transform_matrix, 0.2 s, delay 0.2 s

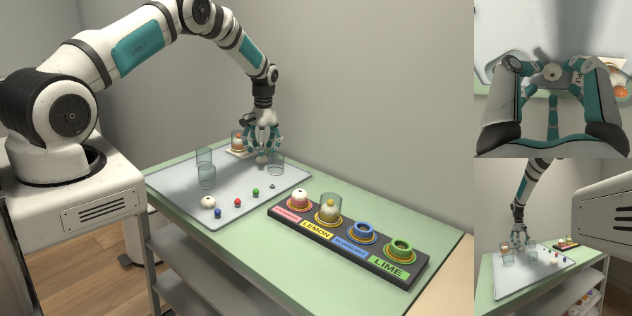R 708 213 62, 0 0 -100, 68 73 0, 60, tips 0 -38 146, 36 -12 146, 22 31 147, -22 31 147, -36 -12 146. Base. Camera -28 -618 581, 54 71 -45, 80 -60 0
matrix: -0.729 0.685 0.001 0.708 0.685 0.729 -0.005 0.213 -0.004 -0.003 -1.000 0.062; gripper: 0.060; thumb: 0.000 -0.038 0.146; index: 0.036 -0.012 0.146; middle: 0.022 0.031 0.147; ring: -0.022 0.031 0.147; little: -0.036 -0.012 0.146
base: 0.000 0.000 0.000

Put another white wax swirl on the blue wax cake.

matrix: -0.729 0.685 0.000 0.709 0.685 0.729 -0.005 0.213 -0.004 -0.003 -1.000 0.048; gripper: 0.051; thumb: 0.000 -0.033 0.145; index: 0.029 -0.010 0.145; middle: 0.017 0.024 0.145; ring: -0.017 0.023 0.145; little: -0.028 -0.009 0.145
